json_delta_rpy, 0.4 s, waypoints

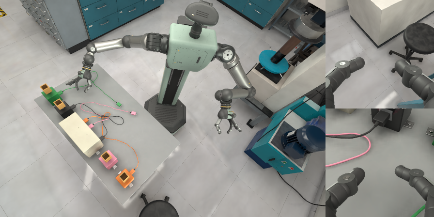R 261 -743 67, 82 -15 -55, -15 -99 5, 39, tips 0 -29 145, 23 102 130, 0 28 147, -23 101 130. L 556 265 257, 81 12 -57, 15 -99 1, 39, tips 0 29 145, 23 -98 133, 0 -27 146, -23 -102 129. Base. Camera 951 -244 1220, -46 10 -88, -6 99 14

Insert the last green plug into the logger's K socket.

{"right": {"position": {"x": 20.3, "y": 106.4, "z": -2.5}, "rotation": {"roll": 0.6, "pitch": -0.4, "yaw": 26.5}, "grip": 0.32, "thumb": {"thumb_x": 0.0, "thumb_y": -0.1, "thumb_z": 0.3}, "index": {"index_x": 0.0, "index_y": 1.1, "index_z": -1.2}, "middle": {"middle_x": 0.0, "middle_y": 0.6, "middle_z": -0.2}, "ring": {"ring_x": 0.0, "ring_y": 1.1, "ring_z": -0.6}}, "left": {"position": {"x": 0.2, "y": -0.3, "z": -0.1}, "thumb": {"thumb_x": 0.0, "thumb_y": 0.4, "thumb_z": 0.1}, "index": {"index_x": 0.0, "index_y": -4.0, "index_z": -3.8}, "middle": {"middle_x": 0.0, "middle_y": -0.1, "middle_z": -0.1}, "ring": {"ring_x": 0.0, "ring_y": 0.6, "ring_z": 0.2}}, "base": {"forward": 0.0, "left": 0.1, "turn_left": 0.0}}
